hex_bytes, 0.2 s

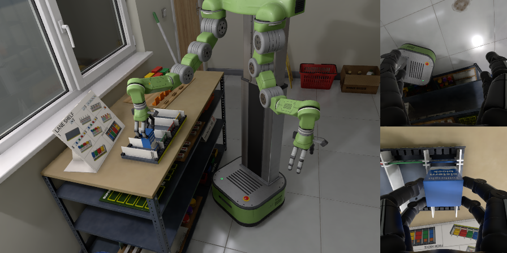R -306 800 1164, 0 100 0, -33 0 -94, 52, tips 18 -34 146, 18 34 146, -18 34 146, -18 -34 146. L 405 868 947, 0 100 0, -63 0 -77, 126, tips 18 74 147, 18 -74 147, -18 -74 147, -18 74 147. Base. Camera 957, -6 56 83, 99 10 0

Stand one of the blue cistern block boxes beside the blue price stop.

7FB7F48C98028007F2B42800800800800800800800800800800800800800800800800800800000800800800800800800800800800800800800800800800
